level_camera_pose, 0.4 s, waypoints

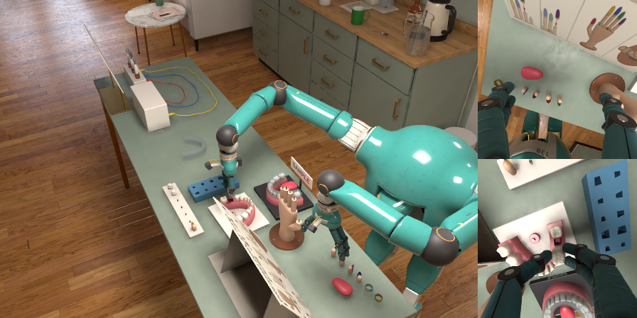R -78 1109 1198, -1 100 0, -19 0 98, 15, tips 0 -16 146, 12 16 147, -12 17 146. L 210 1049 887, 0 100 0, -70 0 71, 126, tips 0 75 145, 12 -74 147, -12 -74 147. Base. Camera 2039, -3 63 78, 100 4 0
R481777549499600500481500598015t500500500i500500500m500500500 L552762472500600500430500571126t500500500i500500500m500500500 B500500500

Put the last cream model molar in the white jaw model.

R480780549499600500482500598000t500505498i500496498m500496499
